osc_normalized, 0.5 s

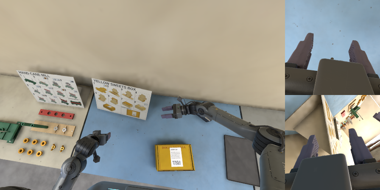R 404 -125 146, -13 89 -43, -86 12 50, 60. L 213 251 201, 26 4 -97, 12 -99 0, 70. Base. Camera 216 6 944, 36 4 -93, 10 -99 0

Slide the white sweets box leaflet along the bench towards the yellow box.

[0.065, 0.300, -0.100, 0.000, 0.000, 0.000, -0.28, 0.000, 0.000, 0.000, 0.000, 0.000, 0.000, -0.49, 0.000, 0.000, 0.000]
